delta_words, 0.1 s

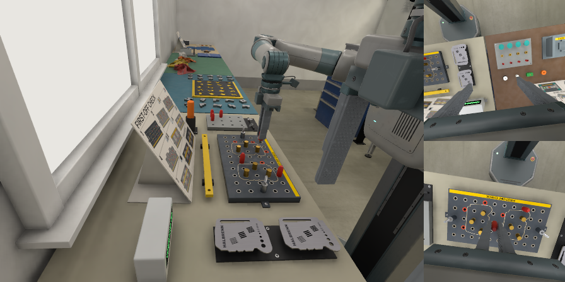R 210 377 741, 0 100 1, 7 1 -100, 17. L 165 171 162, 0 100 0, 7 0 -100, 128. Base. Camera 485, 3 49 87, 100 -6 0

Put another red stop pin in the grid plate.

R right 12 down 38 near 32 tipnear 1 close 17 L down 1 near 1 B500500500
